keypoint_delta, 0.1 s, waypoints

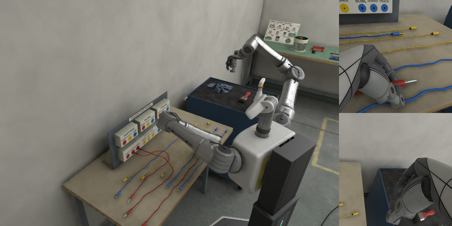R 418 709 1631, -16 98 -6, -33 0 94, 9, tips 17 32 122, 18 69 124, 6 47 80, -10 43 72. L 244 1168 1312, 33 80 49, 84 0 -55, 1, tips 18 -38 122, 19 -61 123, 7 -47 76, -11 -44 68. Base. Camera 1171, 0 54 84, 100 -1 0

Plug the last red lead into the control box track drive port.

R499500500499500504502500496t500499500i500500500m500500501r500500500 L499498500496501503504501498t501487496i502512494m500500496r500499496 B500500500
